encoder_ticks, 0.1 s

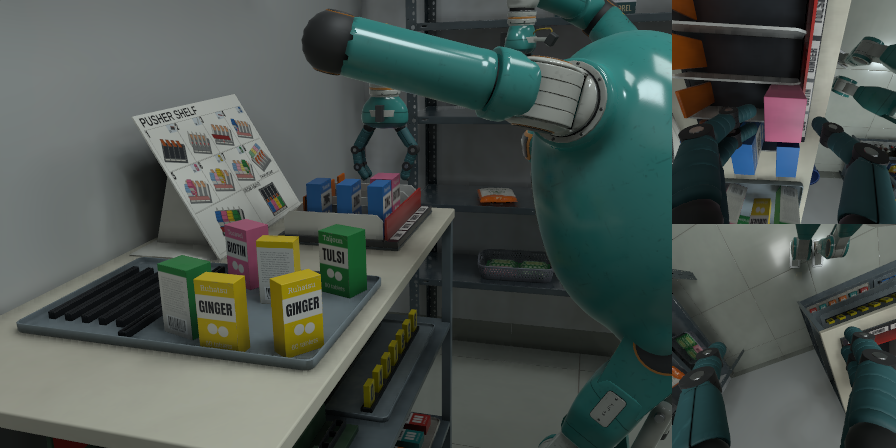R joints 113 83 -52 131 125 -103 -9, 310 -206 247, 0 -1 -100, 0 100 -1, 126, tips 0 -75 146, 12 74 147, -12 74 147. L joints 114 70 -81 120 -75 86 -86, 413 161 128, 1 2 -100, -94 -34 -1, 61, tips 0 40 146, 12 -38 147, -12 -38 147. Torso joints 439. Base. Camera -387 1252 400, 63 -73 -27, -77 -64 -4
3331,2993,1453,3539,3472,875,1943,126,0,-75,146,12,74,147,-12,74,147,3348,2841,1128,3410,1191,3023,1072,61,0,40,146,12,-38,147,-12,-38,147,439,0,0,2048

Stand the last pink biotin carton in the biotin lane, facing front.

3331,2993,1453,3539,3472,875,1943,126,0,-75,146,12,74,147,-12,74,147,3363,2848,1141,3401,1212,3043,1065,65,0,42,146,12,-40,147,-12,-40,147,439,0,0,2048
